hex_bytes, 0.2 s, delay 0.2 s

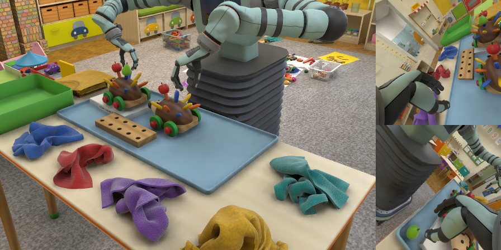R -239 498 1422, 0 100 0, 82 0 -57, 39, tips 13 13 105, 20 65 106, 5 65 105. L -5 391 954, -1 100 0, 99 1 16, 23, tips 13 -21 105, 20 -57 106, 6 -57 106. Base. Camera 609, 0 47 88, 100 1 0

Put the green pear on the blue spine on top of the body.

802802833800800800828800800800800800800800800800800800800800800800B4B800800800800800800800800800800800800
